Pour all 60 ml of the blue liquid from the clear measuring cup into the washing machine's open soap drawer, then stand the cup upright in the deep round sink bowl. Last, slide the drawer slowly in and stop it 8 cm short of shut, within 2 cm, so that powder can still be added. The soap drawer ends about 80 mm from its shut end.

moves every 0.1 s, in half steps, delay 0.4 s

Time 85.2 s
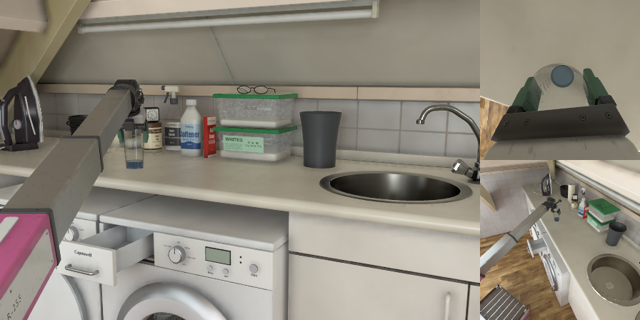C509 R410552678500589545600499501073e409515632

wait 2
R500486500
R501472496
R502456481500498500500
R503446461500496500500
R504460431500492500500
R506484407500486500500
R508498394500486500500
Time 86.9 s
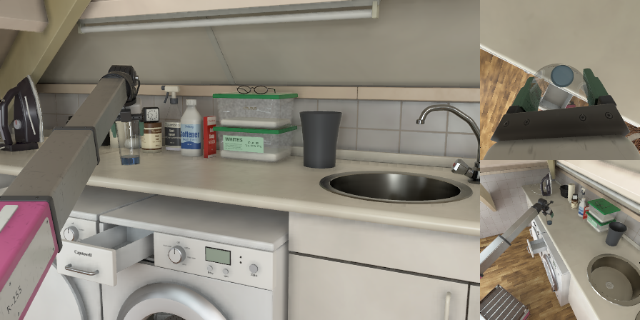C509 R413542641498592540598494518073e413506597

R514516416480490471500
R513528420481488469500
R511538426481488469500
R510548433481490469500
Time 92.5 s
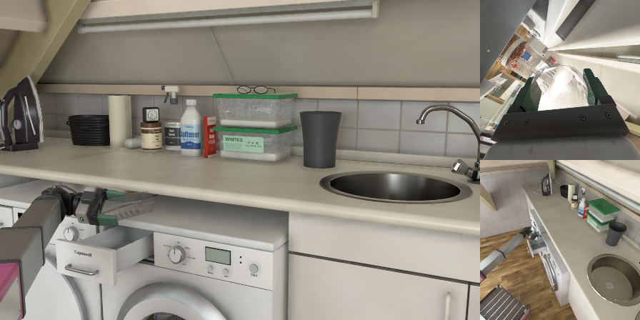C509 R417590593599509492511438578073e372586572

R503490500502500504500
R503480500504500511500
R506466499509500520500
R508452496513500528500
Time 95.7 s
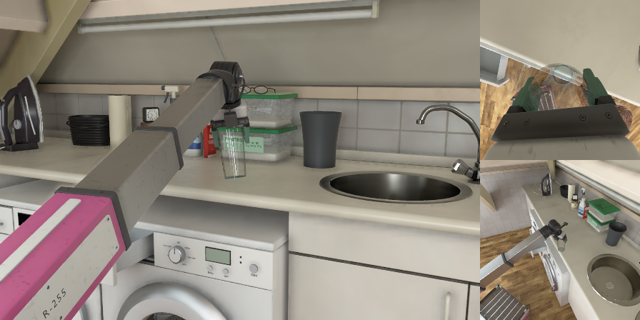C509 R499542591506593536599490509073e487506552

R604498530503518503500
R607496530500518500500
R604496530498518499500
R605496528501518498500
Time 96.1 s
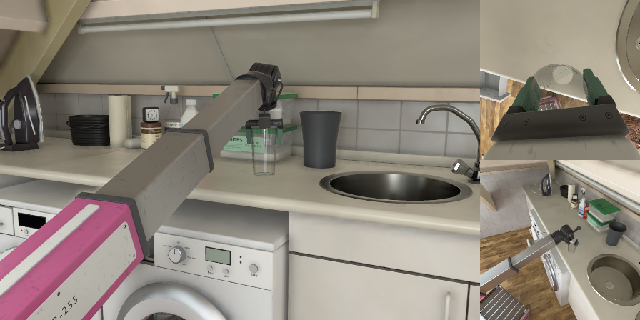C509 R522542598503590544600499495073e509507555

R604498530501518498500
R605498528500518500500
R604498530500516500500
R605498528498516499500
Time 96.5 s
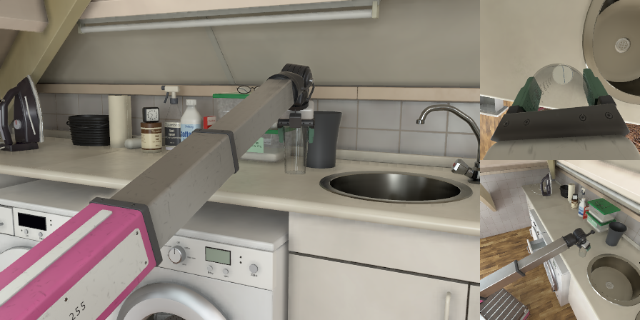C509 R545542605508589544598500482073e529506563

R604498527498512499500
R601500527501510498500
R600516526501508498500
R591536527
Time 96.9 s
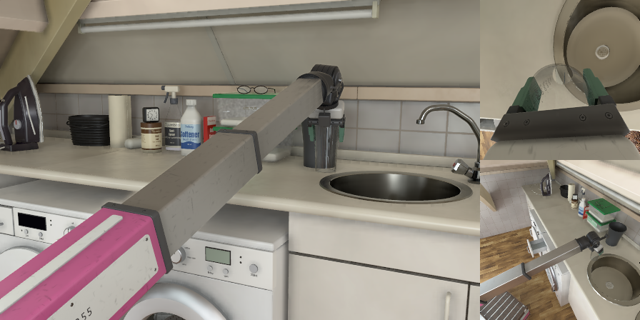C509 R569542611514589543595500469073e548506570

R574560523500502500500
R553580514
R528596507
R510604503
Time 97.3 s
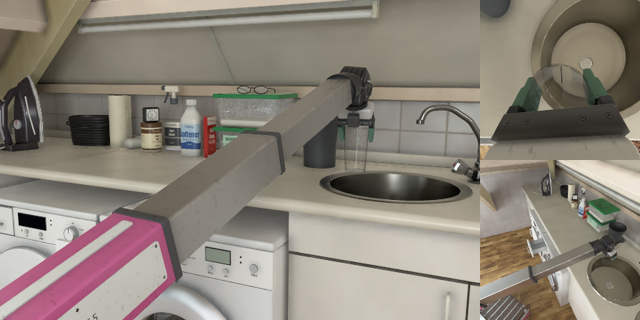C509 R592544617518589542592500461073e568508578

R500602500
R498594499
R497578500
R497556500
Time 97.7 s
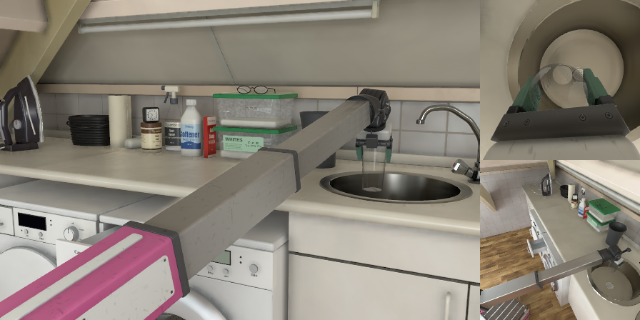C509 R604561621518589542592500461073e580523582

R497536500
R498518499
R498504499
hold
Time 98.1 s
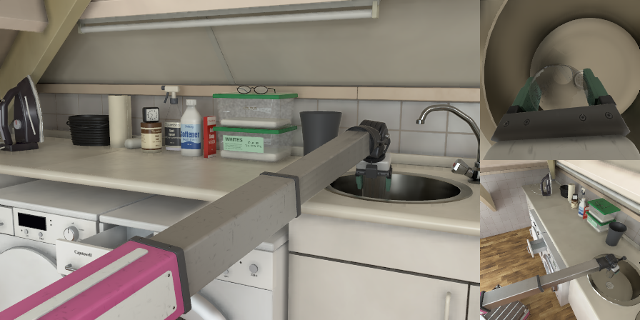C509 R605582621518589542592500460073e580543581

R497496500
hold
hold
hold
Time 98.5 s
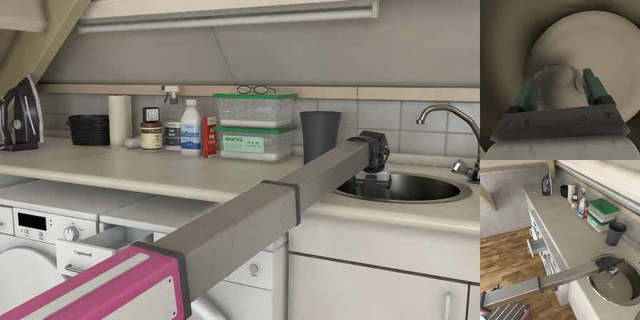C509 R605588621518589542592500460073e580548581

R497496500
R496494499
hold
R497496500
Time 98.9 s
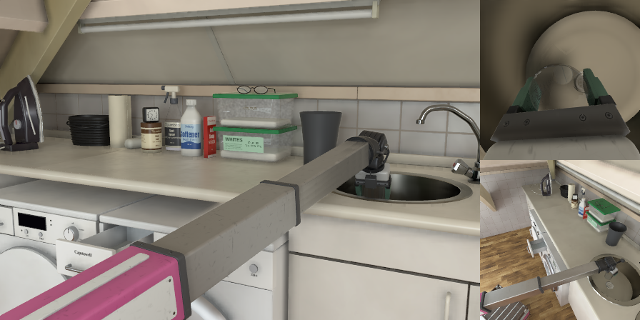C509 R605588621518589542592500460073e580548581

hold
hold
R497500500
R497504500
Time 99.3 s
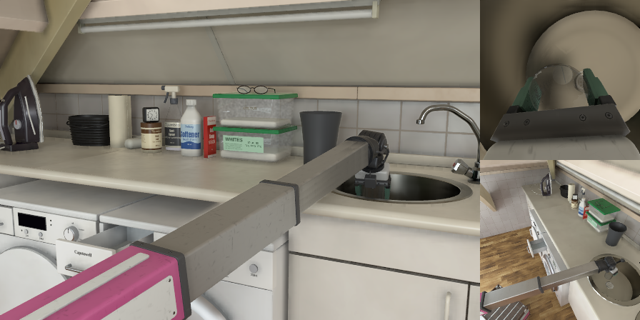C509 R604588621518589542592500460073e580548581

R497506500
R498508499
R498508499
R500508500
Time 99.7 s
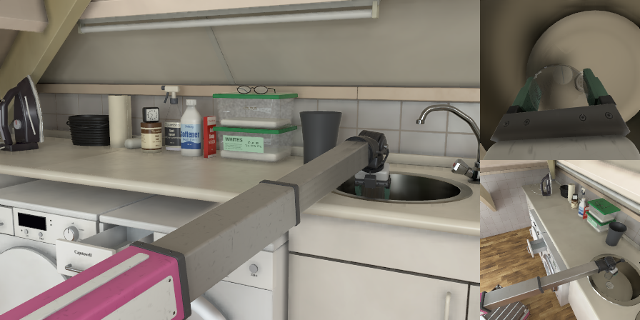C509 R604588621518589542592500460073e580548581

R499508502
R497508500
R497496500
hold
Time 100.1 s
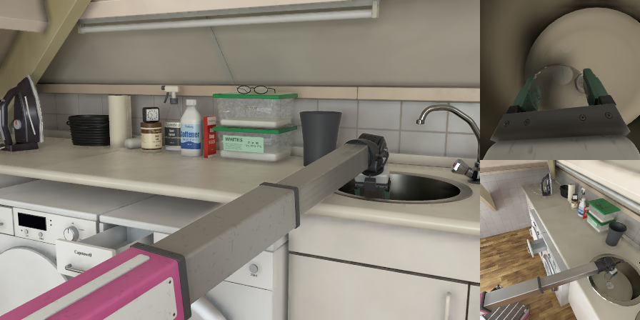C509 R604590621518589542592500460073e580551581

hold
hold
hold
hold
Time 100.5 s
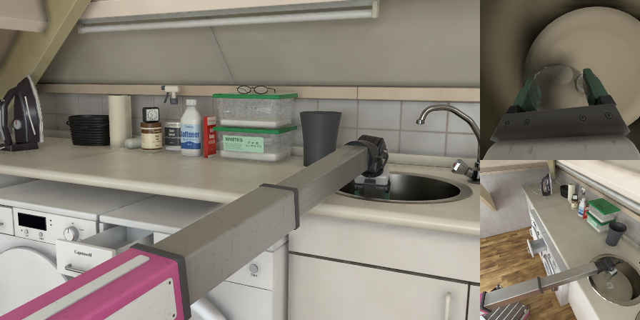C509 R604591621518589542592499461073e580551581

R498496499500500500521
hold
hold
hold
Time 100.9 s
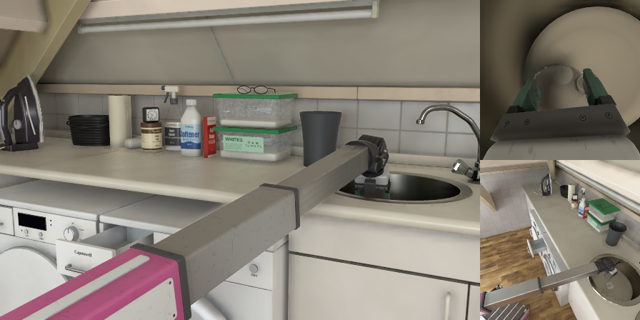C509 R604591621518589542592500460073e580551581

hold
hold
R497484500
R497466497
